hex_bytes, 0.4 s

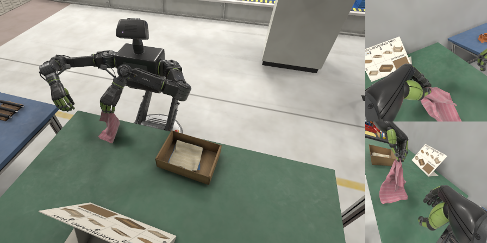R -624 852 928, 33 94 -10, 29 -20 -94, 39, tips 15 20 124, 21 74 126, 4 74 125, -12 75 122, -27 77 109. L -409 804 843, -38 93 2, 32 11 94, 0, tips 13 -40 125, 20 -52 126, 4 -51 126, -12 -47 122, -28 -49 109. Base. Camera 1014, -1 73 68, 100 2 0

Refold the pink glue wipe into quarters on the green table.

9358D58FD6B69149E594B80080080080080080080080080080080080080080080083F7E76E58858A483AFFF800800800800800800800800800800800800800800800800800800
